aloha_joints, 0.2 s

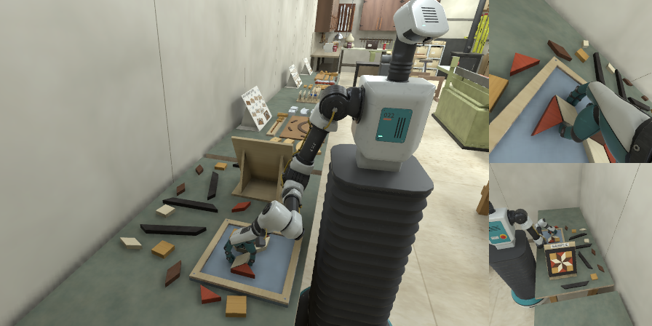R joints -8 19 104 -18 -99 95, 307 -430 31, 0 1 -100, -8 -100 -1, 50, tips 15 14 124, 24 80 126, 7 79 125, -10 40 62, -22 40 56. Torso joints 418. Base. Camera 1023 -255 745, -88 -21 -43, -23 97 1
[-0.143, 0.326, 1.808, -0.319, -1.722, 1.654, 0.53, 0.015, 0.014, 0.124, 0.024, 0.080, 0.126, 0.007, 0.079, 0.125, -0.010, 0.040, 0.062, -0.022, 0.040, 0.056, 0.418, 0.000, 0.000, 0.000]

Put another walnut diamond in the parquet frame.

[-0.143, 0.327, 1.814, -0.318, -1.728, 1.652, 0.53, 0.015, 0.014, 0.124, 0.024, 0.079, 0.126, 0.007, 0.080, 0.125, -0.010, 0.040, 0.064, -0.021, 0.039, 0.058, 0.418, 0.000, 0.000, 0.000]
